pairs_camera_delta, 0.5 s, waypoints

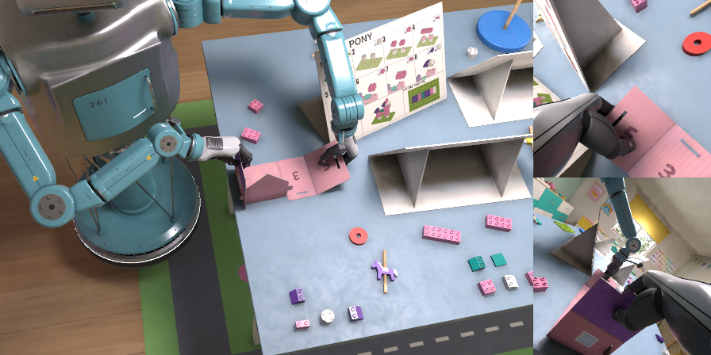R -71 -38 1453, 34 45 83, 94 -25 -25, 0, tips 16 42 122, 23 52 124, 5 56 124. L 168 -39 1587, -59 50 63, -79 -18 -59, 20, tips 15 -29 125, 21 -64 126, 4 -65 125. Base. Camera 1363, 4 -52 -86

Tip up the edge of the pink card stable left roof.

R: position x=+0 y=+4 z=+5 rotation rx=+0.0 ry=-0.2 rz=+0.3 thumb thumb_x=+7 thumb_y=+16 thumb_z=-7 index index_x=-4 index_y=-17 index_z=-8 middle middle_x=+0 middle_y=-8 middle_z=-4 | L: position x=-8 y=-10 z=-21 rotation rx=+0.4 ry=-1.5 rz=-3.6 grip=-13 thumb thumb_x=+0 thumb_y=-7 thumb_z=+0 index index_x=+0 index_y=+6 index_z=+0 middle middle_x=+0 middle_y=+6 middle_z=+1 | base forward=+0 left=+0 turn_left=+0.0
